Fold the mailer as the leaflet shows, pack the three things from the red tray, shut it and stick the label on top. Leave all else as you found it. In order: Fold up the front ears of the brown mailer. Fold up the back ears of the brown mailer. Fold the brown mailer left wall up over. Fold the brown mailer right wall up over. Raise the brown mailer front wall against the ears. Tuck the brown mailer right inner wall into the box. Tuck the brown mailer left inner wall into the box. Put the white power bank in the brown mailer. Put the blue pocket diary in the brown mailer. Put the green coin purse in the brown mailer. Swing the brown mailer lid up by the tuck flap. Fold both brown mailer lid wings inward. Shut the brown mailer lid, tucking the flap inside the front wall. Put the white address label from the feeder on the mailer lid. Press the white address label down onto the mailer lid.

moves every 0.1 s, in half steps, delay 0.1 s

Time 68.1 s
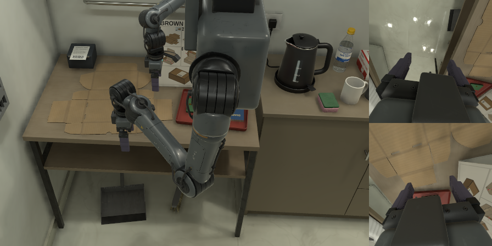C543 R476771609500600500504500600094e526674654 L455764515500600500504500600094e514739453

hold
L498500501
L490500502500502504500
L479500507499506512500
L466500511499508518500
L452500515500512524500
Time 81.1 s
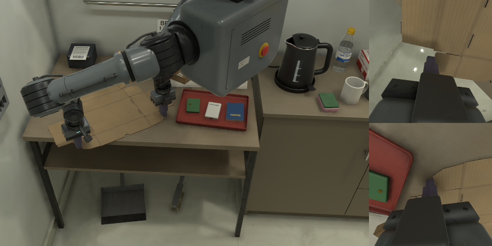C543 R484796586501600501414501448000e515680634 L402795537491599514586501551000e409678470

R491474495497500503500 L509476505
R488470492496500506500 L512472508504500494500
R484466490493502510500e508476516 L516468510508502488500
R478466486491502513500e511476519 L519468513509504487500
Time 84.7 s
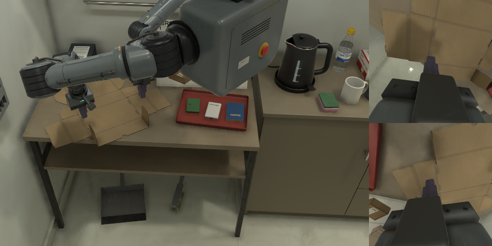C543 R461778596495600497414494449000e512668635 L403777562496598518586494551000e406673483

R497534594 L421534548
R494536593501500497500 L421536548499500503500
R494536593503500497500 L421538548498500505500
R496538592 L421538548
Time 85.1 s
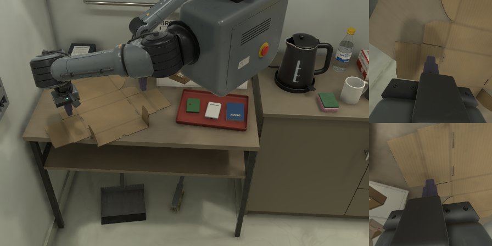C543 R460785617499600498414498449000e516670639 L385785573494599516586497551000e407677499

R495534586502500499500 L427536542499498503500e532522598
R498520554502500499500 L454520525499500503500
L483502510
L496502495
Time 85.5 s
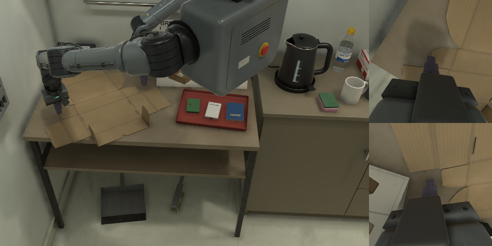C543 R459791632500600500414500449000e516674638 L373790581492599515586499551000e413681517

R501502497
hold
hold
hold
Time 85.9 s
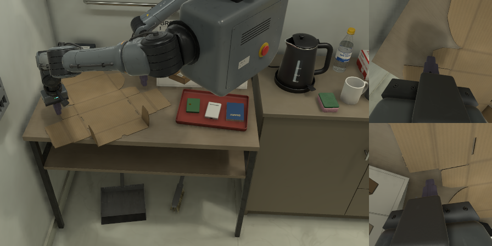C543 R459791632500600500414500449000e516674638 L373790581492599515586500551000e413681518

R491512495 L491512495
R484524494 L487524495
R484526494 L490526498
R489520494 L498520501
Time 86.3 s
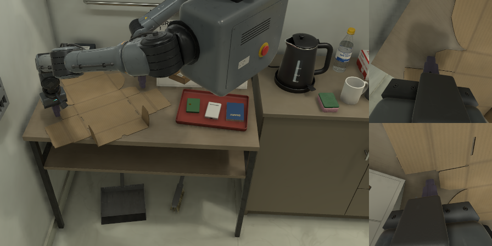C543 R457795631500600500414500449000e515676636 L371794580492599515586500551000e414684520

R488510492 L507512506
R487502491 L512502508
R489494494 L509494505
R495486498 L503486503
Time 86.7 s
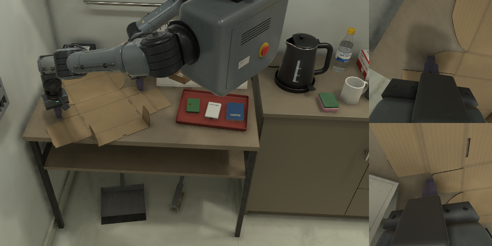C543 R455796630500600500414500449000e512679632 L372796581491599515586500551000e416686521

R494478496 L506478504
R491474495 L508474507502500499500
R488470492496500506500 L510472508505500496500
R484468490494500511500e512474525 L516470510506502489500
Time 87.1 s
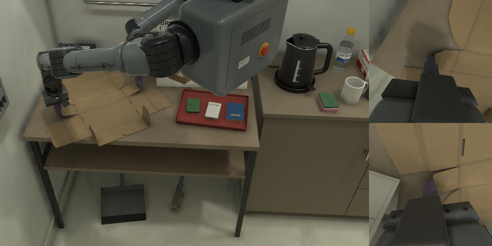C543 R454792629500600500414500449000e512676633 L373791581491598515586500551000e414683519

R482468489492500512500e515474524 L522470514507504486500
R482474489492500512500 L519474513508502488500
R506498504495500509500 L497500497
R532524516497500503500 L472526482503502497500
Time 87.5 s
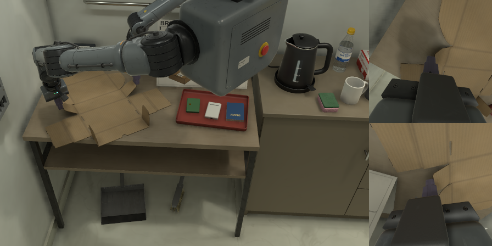C543 R451786628492600496415491449000e515671638 L375785583499598519586491550000e411679515

R529544515 L477544484
R509548505 L491546495
R490526493497500503500 L506526504503500497500
R483500492496500506500 L513500509504500494500
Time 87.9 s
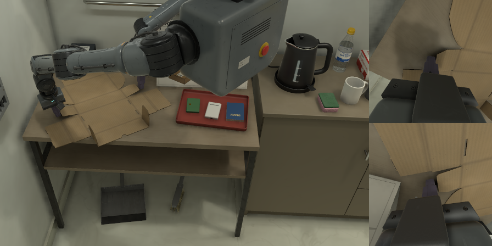C543 R455795630491599494415489449000e518676639 L372794581501598520586489549000e415685520

R481480491495500509500 L516480510504500494500
R479466488495500509500 L519468513506502493500
R472462482495500509500 L528464518505504491500
R466464478493500510500 L537466523505504491500
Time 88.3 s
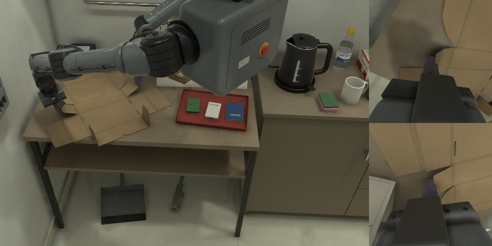C543 R452790628486599491416483449000e520675641 L375789582505597524586483549000e414684518

R460470475493500510500 L543474526505502491500e488482488
R461478474495500509500 L543478522506502489500
R457484474491500515500e497500497 L542484525509504485500
R455494474490502520500e503510501 L542496525511504482500
